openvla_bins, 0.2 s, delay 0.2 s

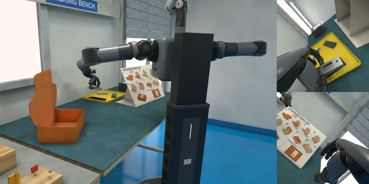R 392 -174 1712, -40 82 40, -78 -54 32, 52, tips 17 12 124, 27 81 124, 6 81 125, -13 40 67. L -331 -24 1592, -3 97 25, -37 22 -90, 12, tips 16 -26 107, 26 -65 109, 6 -45 63, -14 -42 57. Base. Camera 1299, 4 -97 -24

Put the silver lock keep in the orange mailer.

128 128 128 128 128 128 139 128 128 128 128 128 128 128 128 128 128 128 128 125 134 90 128 117 126 0 128 128 128 128 128 128 128 128 128 128 128 128 128 128 128
